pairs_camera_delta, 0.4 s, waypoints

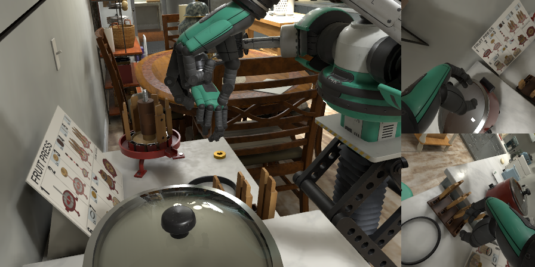R 24 0 869, -12 93 35, 52 36 -78, 24, tips 15 27 124, 24 66 126, 6 66 125, -10 40 66, -21 39 60. L 7 -53 506, 4 90 42, 100 -2 -5, 33, tips 15 -22 124, 23 -71 126, 6 -71 125, -10 -40 66, -22 -39 59. Base. Camera 591, -3 -91 -42

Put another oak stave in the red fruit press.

R: position x=+30 y=+28 z=-36 rotation rx=-2.8 ry=-30.3 rz=-12.0 grip=+1 thumb thumb_x=+0 thumb_y=+0 thumb_z=+0 index index_x=+1 index_y=+1 index_z=+0 middle middle_x=+0 middle_y=+0 middle_z=+0 ring ring_x=+0 ring_y=+0 ring_z=+0 little little_x=+0 little_y=+0 little_z=+0 | L: position x=+0 y=+0 z=+0 rotation rx=+0.0 ry=+0.1 rz=+0.1 grip=+1 thumb thumb_x=+0 thumb_y=+0 thumb_z=+0 ring ring_x=+0 ring_y=+0 ring_z=+0 little little_x=+0 little_y=+0 little_z=+0 | base forward=+0 left=+0 turn_left=+0.0
